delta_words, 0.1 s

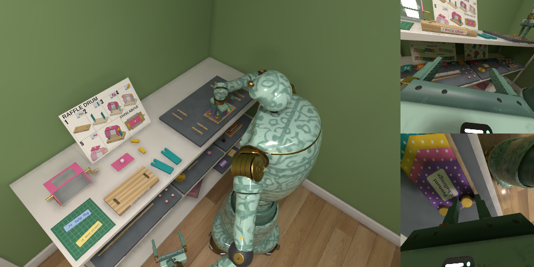R 153 1077 1082, 0 100 -1, 59 0 -81, 36. L -101 1157 378, -36 7 93, 93 4 36, 110. Base. Camera 1132, 3 75 66, 100 -4 0

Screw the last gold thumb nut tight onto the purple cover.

R near 1 ccw 29 open 6 L right 0 B500500500
